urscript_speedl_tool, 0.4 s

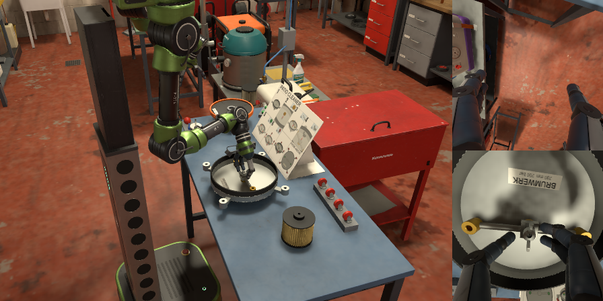R 60 1002 1362, -1 100 2, -49 -2 87, 40, tips 0 -29 146, 12 28 147, -12 28 147. L -210 945 2175, 6 99 15, -89 12 -45, 126, tips 0 75 145, 12 -74 147, -12 -74 147. Base. Camera 1099, -1 55 84, 100 2 0

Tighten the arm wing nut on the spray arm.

speedl(in_tool([0.065, 0.019, -0.019, -0.04, 0.00, -0.07]), a=5) # right
rq_move(170) # right
set_thumb([0.000, 0.000, 0.000]) # right
set_index([0.000, 0.000, 0.000]) # right
set_middle([0.000, 0.000, 0.000]) # right
speedl(in_tool([0.000, 0.000, 0.000, 0.00, 0.00, 0.00]), a=5) # left
rq_move(0) # left
set_thumb([0.000, 0.000, 0.000]) # left
set_index([0.000, 0.000, 0.000]) # left
set_middle([0.000, 0.000, 0.000]) # left
set_base([0.000, 0.000, 0.000])
